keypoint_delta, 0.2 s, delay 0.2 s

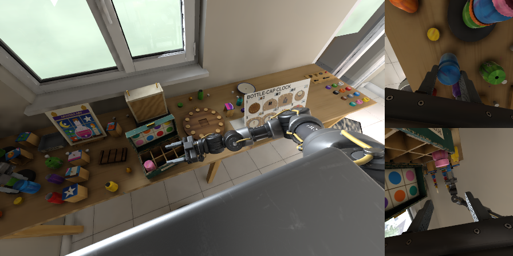R -102 567 262, -97 15 -18, 18 0 -98, 64. L -749 630 150, -1 100 0, 7 0 100, 41. Base. Head -20 54. Camera 732, 0 81 58, 100 0 0

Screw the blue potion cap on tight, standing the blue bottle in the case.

R472483489498498509502498489 L511459502499499489502499509 B500500500 E501500
